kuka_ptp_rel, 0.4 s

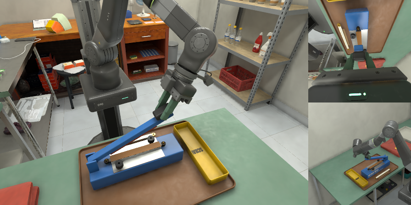R joints -25 40 82 -25 76 130, 559 70 224, -4 -48 -88, 100 -9 0, 32. Torso joints 484. Base. Camera 928 -133 573, -73 35 -59, 44 90 -1

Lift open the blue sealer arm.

PTP_REL {A1 12.86, A2 -10.57, A3 -3.17, A4 16.85, A5 0.27, A6 -20.33}
GRIP(23.8)
